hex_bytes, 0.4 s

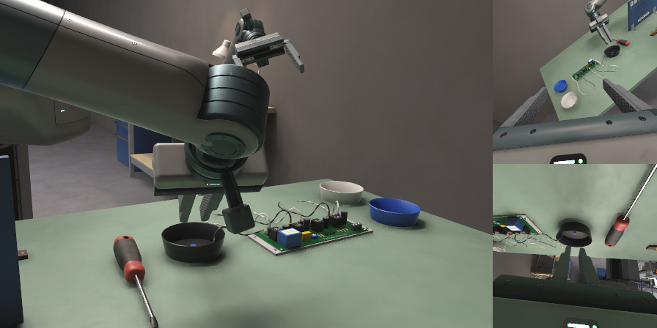R -68 206 579, -21 65 74, -96 0 -27, 19. L 70 8 1063, 25 47 -85, -94 31 -11, 128. Camera 286, 1 22 98, 100 -4 0

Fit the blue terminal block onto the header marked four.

8BE7D79A47997FB7ACD968008007FF800800800000
